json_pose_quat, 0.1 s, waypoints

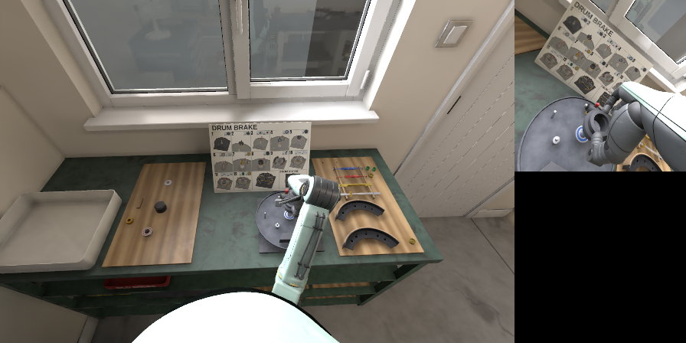R 508 -252 147, 1 1 -100, 98 -21 1, 27, tips 22 25 129, 22 88 131, 8 54 76, -13 52 68. Base. Head -14 48. Camera 107 -20 804, 65 -16 -74, -25 -97 0
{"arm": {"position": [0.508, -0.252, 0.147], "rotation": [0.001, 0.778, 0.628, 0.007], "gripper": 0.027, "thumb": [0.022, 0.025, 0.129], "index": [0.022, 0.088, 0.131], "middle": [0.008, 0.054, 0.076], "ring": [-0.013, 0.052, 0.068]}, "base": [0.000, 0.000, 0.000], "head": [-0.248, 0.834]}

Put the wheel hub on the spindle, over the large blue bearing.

{"arm": {"position": [0.507, -0.252, 0.116], "rotation": [0.003, 0.778, 0.628, 0.001], "gripper": 0.012, "thumb": [0.023, 0.041, 0.124], "index": [0.024, 0.072, 0.125], "middle": [0.008, 0.054, 0.077]}}
